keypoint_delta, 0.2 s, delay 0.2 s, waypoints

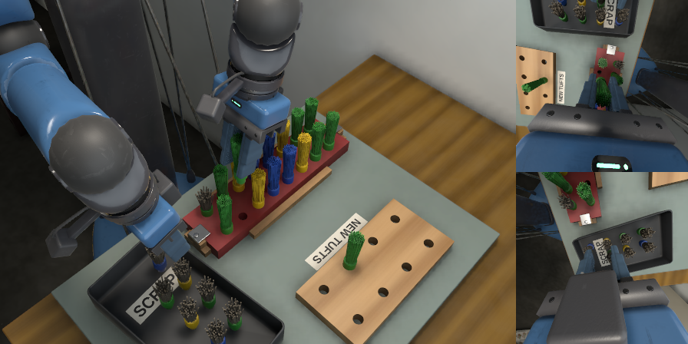R -120 594 359, 17 97 17, 70 0 -71, 33. L -29 562 466, -17 97 -17, -70 0 71, 23. Base. Camera 1549, 0 78 62, 100 0 0

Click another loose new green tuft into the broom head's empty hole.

R500500499500499501500499501 L501509500514500483482500516 B500500500
